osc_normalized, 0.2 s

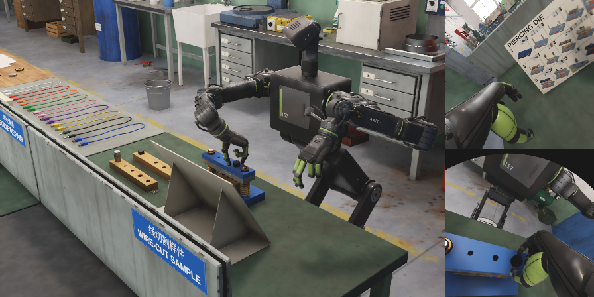R 438 53 146, -1 0 -100, -94 34 0, 20, tips 15 23 124, 15 71 125, 7 44 74, -10 40 66, -21 39 60. L 439 395 210, 0 0 -100, -100 -1 0, 68, tips 15 -5 124, 24 -88 126, 6 -89 125, -10 -40 66, -21 -39 59. Base. Camera 1504 1344 939, -56 -72 -41, -78 63 -3

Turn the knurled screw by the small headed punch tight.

[-0.001, 0.004, -0.006, -0.006, -0.007, -0.010, 0.72, -0.001, 0.026, 0.000, -0.006, -0.024, 0.000, 0.000, 0.000, 0.000, 0.000, 0.000, 0.000, 0.000, 0.000, 0.000, 0.000, 0.000, 0.000, 0.000, 0.000, 0.000, -0.41, 0.000, 0.000, 0.000, 0.000, 0.000, 0.000, 0.000, 0.000, 0.000, 0.000, 0.000, 0.000, 0.000, 0.000, 0.000, 0.000, 0.000, 0.000]
